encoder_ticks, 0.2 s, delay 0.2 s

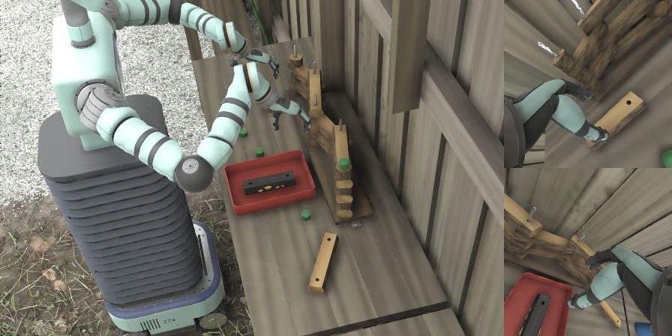R joints 54 63 -34 113 87 -118 108, 519 -282 221, 0 1 -100, 93 -36 0, 66, tips 13 0 105, 20 79 106, 6 78 106. L joints 55 43 -54 107 63 -98 96, 518 119 95, 0 0 -100, -100 2 0, 67, tips 12 0 104, 20 -79 106, 5 -78 105. Torso joints 298. Base. Camera 284 -1520 1372, 6 70 -72, 97 -20 -11
2666,2764,1658,3330,3042,711,3274,66,13,0,105,20,79,106,6,78,106,2676,2536,1433,3261,2764,936,3136,67,12,0,104,20,-79,106,5,-78,105,298,0,0,2048

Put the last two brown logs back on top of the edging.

2503,2855,1744,3288,2950,899,3100,66,13,0,105,20,79,106,5,79,106,2648,2517,1413,3235,2704,969,3133,67,12,0,104,20,-79,105,5,-78,105,298,0,0,2048
